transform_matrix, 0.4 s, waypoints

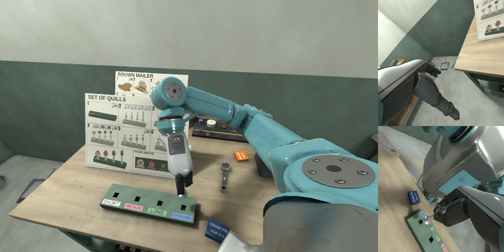R 313 -201 979, 0 0 -100, -81 59 0, 0, tips 15 39 123, 24 51 125, 5 57 125. L 516 236 1000, 0 0 -100, -100 0 0, 96, tips 15 12 123, 21 -106 124, 4 -106 125. Base. Head -46 36. Camera 156 -62 1311, 56 -58 -59, -72 -70 0
right matrix: -0.590 -0.807 0.000 0.313 -0.807 0.590 -0.004 -0.201 0.003 -0.003 -1.000 0.979; gripper: 0.000; thumb: 0.015 0.039 0.123; index: 0.024 0.051 0.125; middle: 0.005 0.057 0.125
left matrix: 0.001 -1.000 0.001 0.516 -1.000 -0.001 -0.001 0.236 0.001 -0.001 -1.000 1.000; gripper: 0.096; thumb: 0.015 0.012 0.123; index: 0.021 -0.106 0.124; middle: 0.004 -0.106 0.125
base: 0.000 0.000 0.000
head: -0.799 0.635

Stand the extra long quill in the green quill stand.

right matrix: -0.435 -0.901 -0.005 0.311 -0.901 0.435 -0.004 -0.194 0.005 0.003 -1.000 0.945; thumb: 0.016 0.052 0.119; index: 0.022 0.046 0.123; middle: 0.005 0.047 0.121
left matrix: 0.001 -1.000 0.002 0.516 -1.000 -0.001 -0.002 0.236 0.002 -0.002 -1.000 1.001
head: -0.796 0.635
